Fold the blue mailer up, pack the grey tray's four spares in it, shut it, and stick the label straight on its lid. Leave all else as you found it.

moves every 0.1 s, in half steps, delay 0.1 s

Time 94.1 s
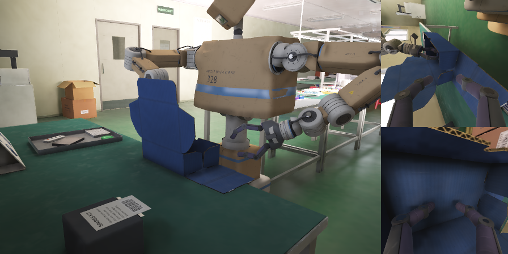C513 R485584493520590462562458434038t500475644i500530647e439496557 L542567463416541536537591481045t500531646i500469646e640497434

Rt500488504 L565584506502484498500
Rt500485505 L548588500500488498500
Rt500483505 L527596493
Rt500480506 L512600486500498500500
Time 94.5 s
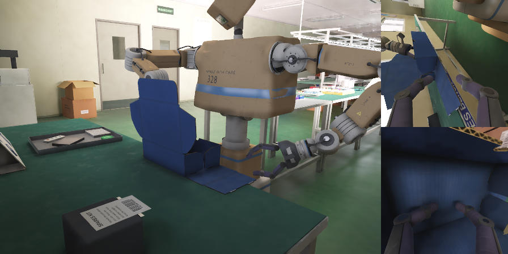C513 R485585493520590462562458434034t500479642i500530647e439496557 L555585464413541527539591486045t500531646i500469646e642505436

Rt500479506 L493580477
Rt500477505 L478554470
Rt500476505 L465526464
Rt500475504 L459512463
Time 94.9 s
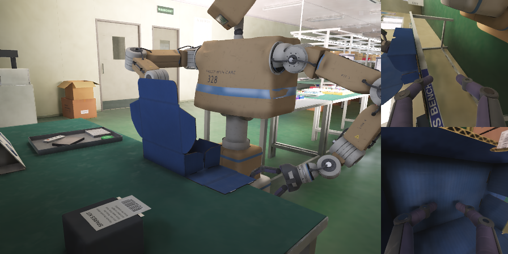C513 R485584493520590462562458434036t500477644i500530647e439496557 L555602459413540527538591486045t500531646i500469646e640520439

Rt500473504 L471502475
Rt500472504 L487498490
Rt500471504
Rt500470503
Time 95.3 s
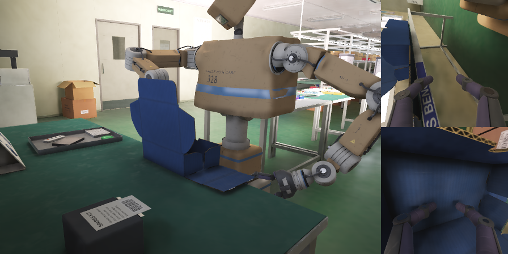C513 R485584492520590462562458434038t500476644i500530647e439496557 L549604453413541527539591486045t500531646i500469646e638523439

Rt500470503
Rt500469503
hold
L498498500i500500501
Rt500469502
Rt500468502 L498496502
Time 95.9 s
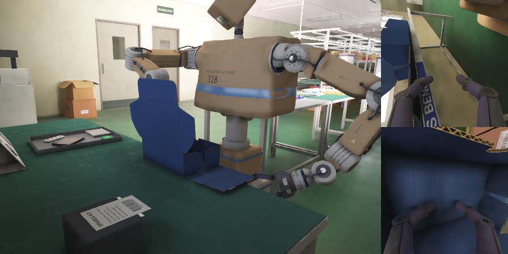C513 R485583492520590462562458434040t500474645i500530647e439496557 L549604453413541527539591486045t500531646i500469647e638523439

hold
hold
L501460494500504500500
L504420485500506500500
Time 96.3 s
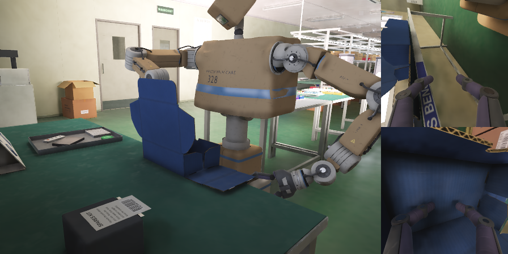C513 R485583492520590462562458434041t500473644i500530647e439496557 L549603453413541527539591486045t500531646i500470647e638523439

Rt500468502 L500400484498510498500i500500499
L493402493498514500500
L476406505498522502500
L462410517498528502500i500498500
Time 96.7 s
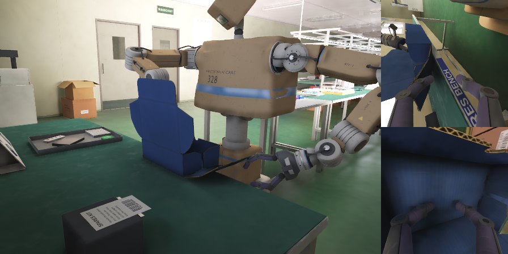C513 R485583492520590462562458434042t500472644i500530647e439496557 L549584451416542533538591482043t500531646i500471646e640508435

Rt500470502 L444422521496530502500
L430432523496532502500i500497500
L421442526496532502500
L419452528496528502500
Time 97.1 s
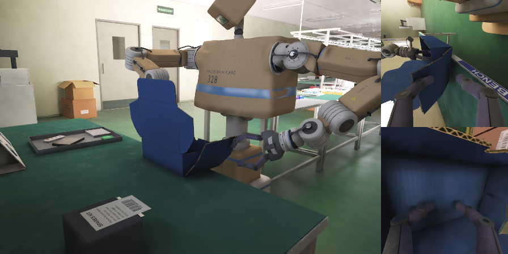C513 R485583492520590462562458434042t500472644i500530647e439496557 L536569455424541550531591472044t500531646i500470646e637505432

L416464534498524502500i500497501e429564476
L414474541498520502500
L421488544496514498500
Rt500471503 L434502540491508495500
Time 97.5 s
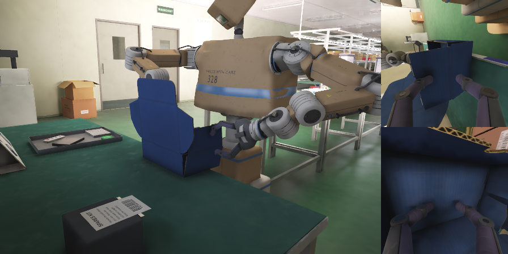C513 R485583492520590462562458434042t500472644i500530647e439496557 L520563462432541561525591466046t500531646i500469647e624518428

L452514534486504488500
L471522524479500480500
L484526516475496477500
L493526511471496475500t500501501i500501500
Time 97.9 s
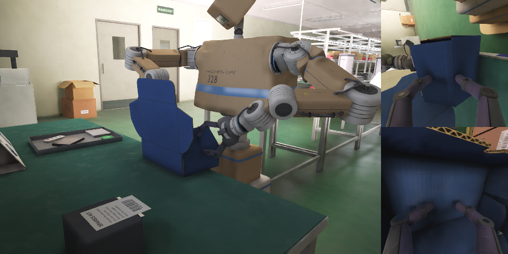C513 R485583492520590462563459434043t500471645i500530647e439496557 L511566468438554557532584456047t500530645i500466647e610524426

Rt500472502 L497524508471496475500i500503500
Rt500473502 L501520506471498477500i500505500
L502512502480498484500t500502501i500507500
Lt500501500i500508499
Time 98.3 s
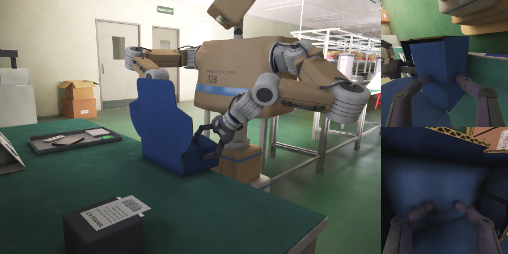C513 R485583492520590462563459434043t500471645i500530647e439495557 L510571468447572544545568442051t500531646i500464647e600523424

Rt500473503 Li500509499
Rt500474503 L502500502500500500500t500499500i500509499
Lt500499500i500509499
hold
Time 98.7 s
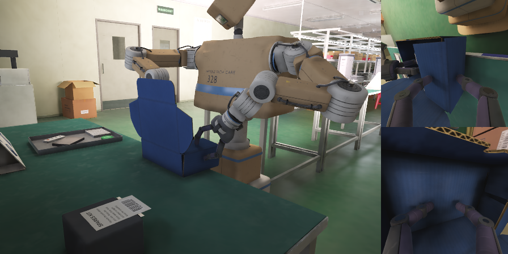C513 R485583492520591462563459434043t500471645i500530647e439495557 L511571468447574542546567441047t500531646i500468647e598523423

hold
Rt500475503 Li500506498
hold
hold
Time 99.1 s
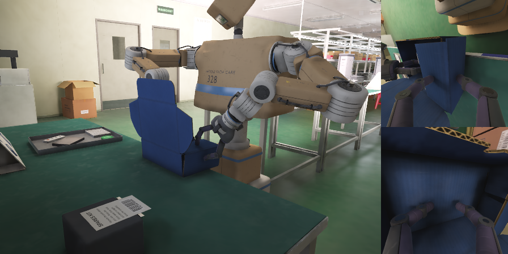C513 R485583492519591462563459434043t500471645i500530647e439495557 L511571468447574542546567441044t500531646i500470647e598523423

hold
Rt500476503 L499508508489498491500t500493498i500510498
L497516510476498485500i500509498
L496520515470498482500i500508499e425484495
L498522514469496480500t500497500i500508499e415472496
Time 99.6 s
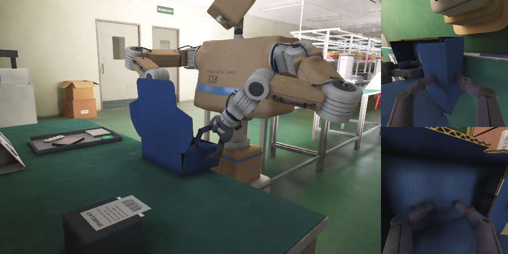C513 R485583492519591462563459434042t500471645i500530647e439495557 L511573469451579536550559437038t500527645i500473646e593522423

Rt500477503 L497524512471496477500e404466504
L495522511471496477500t500500501i500507499e397462512
L497522510473498475500i500504500e396458521
L497524510473498473500t500499500e391454531
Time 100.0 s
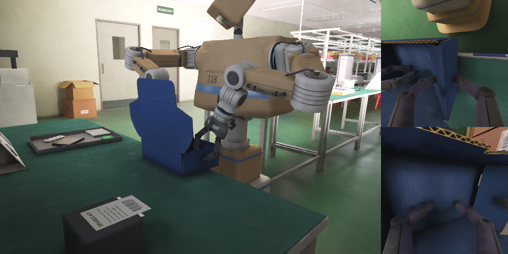C513 R485583492519591462563459434042t500471645i500530647e439495557 L510577470462591517558538428029t500524645i500478644e575515423

L495522511473496473500t500495499i500505500e394450539
L497520508473496475500t500494499i500506499e399444548
Rt500477504 L497520508473496475500t500496500i500503500e402440558
L497520508473496475500t500499501i500498502e408446570
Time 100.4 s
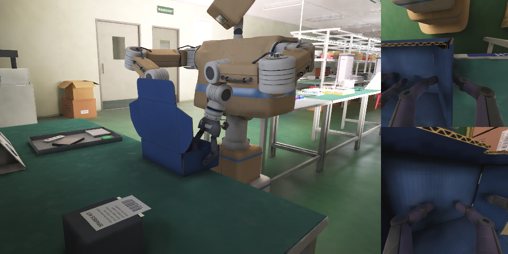C513 R485583492519591462563459434042t500471645i500530647e439495557 L510581470478598498564513424025t500523644i500482644e554505431

Rt500478504 L495520509475496475500t500500501i500496502e419460576
L497518508475496477500t500500501i500496502e429470579
L499512506484498486500i500496501e456484554
Rt500476503 Lt500499500
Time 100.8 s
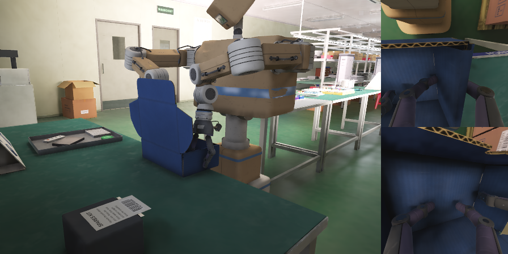C513 R484583493520591462563459434041t500473645i500530647e439495557 L509584470495598479566488426029t500525646i500480645e537495445

Lt500499500i500497501
hold
Lt500497499i500501500
Rt500476503 L504502502t500488496i500515496
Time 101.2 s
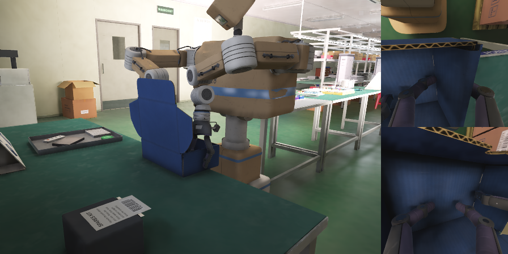C513 R484583493520591462563459434041t500473645i500530647e439496557 L509584470497597476566484427032t500526646i500477646e535494448

L506502499t500482493i500523491e502492498
L508502499t500482493i500522491e502488498
Rt500475503 L508500499t500481494i500523491e500486500
L508498497t500482494i500523491e500486498
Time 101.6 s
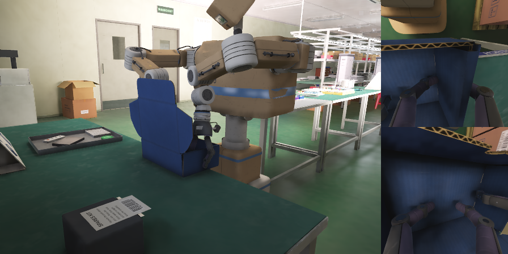C513 R484583493520590462563459434041t500472645i500530647e439495557 L509585470497597476566484427023t500521644i500482645e535493448

L506498499t500483494i500523490e500486498
L506496499t500482493i500523489e502486496
L506496501t500482493i500522489e502486502
L506496501t500482492i500520490e502488500
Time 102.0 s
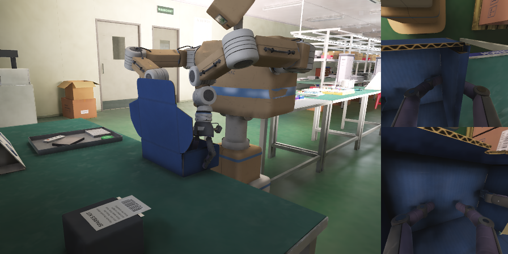C513 R485583493520591462563459434041t500472645i500530647e439495557 L511585468497597476566484427004t500513643i500493642e535490448

L506496499t500482492i500522489e502486500
Lt500481491i500524487
Lt500481491i500527485
Lt500480489i500529483
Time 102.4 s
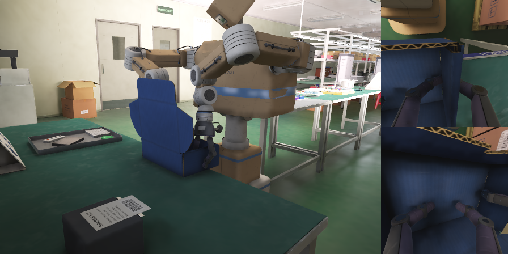C513 R485583493520590462562459434041t500472645i500530647e439495557 L511585468497597477566484426003t500511643i500491644e536487448

hold
R503518506 Lt500479489i500530482
R500500504 L504498500505500505500t500482491i500526486e512490484
R500478502498500498500 L504498500512502513500t500484492i500523488e525490471
R509456489489500491500 L506498499514502516500t500486494i500521490
R521440473478500485500t500488500 L506500499514502516500t500488494i500520490
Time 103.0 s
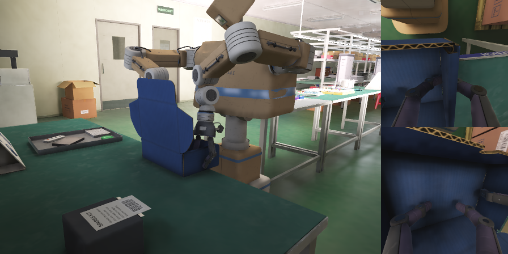C513 R485581493520590462562459434052t500461647i500530647e439494557 L511585468493598480566489426003t500510644i500491644e538486445

R533430460467500478500t500511499 L504500500514502516500t500488495i500519491
R540424449460500473500t500518499 L504500500514502516500t500489495
R540434445456500469500t500517499 L504500500514502516500t500490496i500518492
R537442441450500466500t500509499e487568542 L504500500516502518500
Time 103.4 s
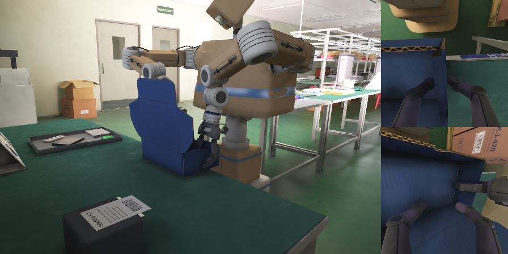C513 R491568484532578446555438444054t500460647i500530647e436495563 L511585468482598490565504424003t500510644i500490645e546487436

R537456441445500464500e496588537 L502502500516502518500t500491496
R537468439448500468500 L502502500514502516500
R540484429465500478500 Lt500492497
R543500422 L502500502i500519490
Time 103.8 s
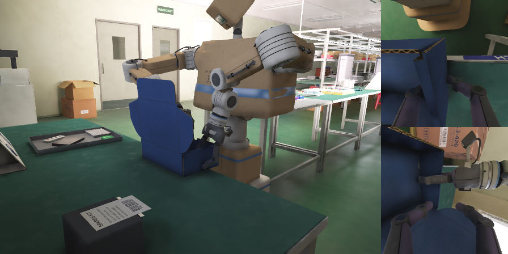C513 R499558471547545424537412471045t500468646i500530647e435511569 L511585468470595500563520425004t500510643i500489645e557490428

R534516446
R518530480
R504532503
R499528508
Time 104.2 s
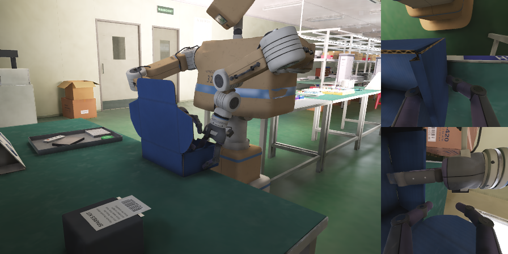C513 R504560460549538421533409477044t500469646i500530647e441518561 L512585468469595502562522425004t500509643i500489645e558491427

R499526508
R501524506t500491502
R503522506t500486503
R503520506t500482504
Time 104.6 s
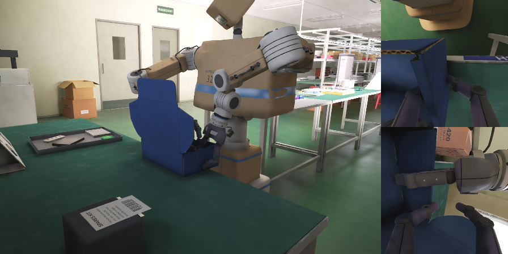C513 R504563460548537421533408478032t500481643i500530647e442521562 L512585468469595501563521425004t500510643i500489645e558491427

Rt500478505
R504516503t500475505 Lt500493498i500520490
R504514503t500472505
R504514503t500469505
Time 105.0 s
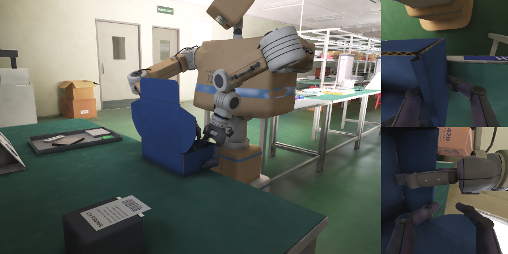C513 R504564460548537421533408478031t500482643i500530647e442521562 L512585468469595501563521425004t500510643i500489645e558491427

R504514503t500467504
R504514503t500466503
Rt500465503
Rt500464502
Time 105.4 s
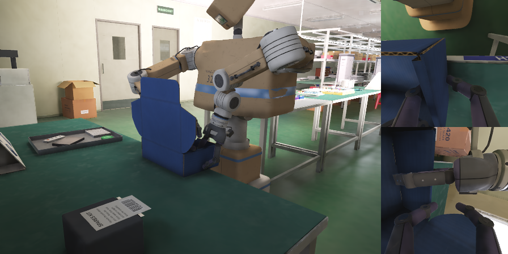C513 R504562460548537421533408478036t500478644i500530647e442521562 L512585468469595501563521425004t500510644i500489646e558491427

Rt500464502
Rt500463501 Lt500494498i500520489
Rt500462501
R500528504t500462501
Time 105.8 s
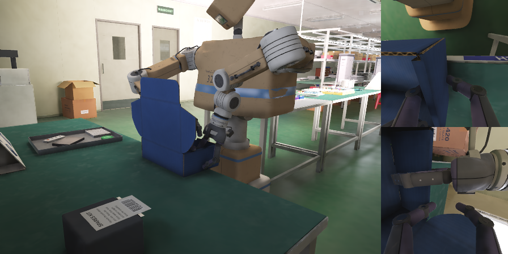C513 R504562460549536420533408478039t500475644i500530647e442520562 L512585468469595501563521425004t500510644i500489646e558491427

R500530504t500462501
Rt500461501
R500530504
Rt500460501
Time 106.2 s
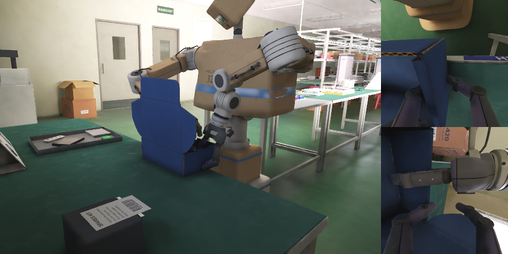C513 R504562460549536420533408478039t500475644i500530647e442520562 L512585468469595501563521425004t500510644i500489646e558491427

Rt500459500
R500528504 Li500521488
R500524504t500458500e503502496
hold
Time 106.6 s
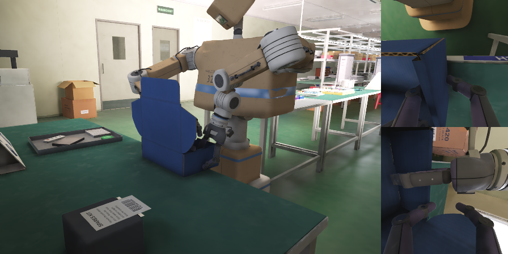C513 R504562460549536420533408478039t500475644i500530647e442520562 L512585468469595501563521425004t500510644i500489646e558491427

hold
Rt500459500
hold
R500524504 Lt500491497i500525485
R502502500 Lt500483492i500536474
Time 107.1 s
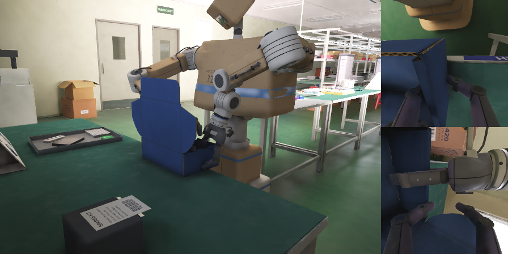C513 R504561460549536421533408478042t500472645i500530647e442519561 L512585468469595501563521425004t500510644i500490646e558491427

R505474495 Lt500481491i500538472
R507454491502498502500t500464498 Lt500480490i500539470
R504450500502498504500t500476498 L498500500
R486468534512500513500t500490498e479442509 L482500484i500540470
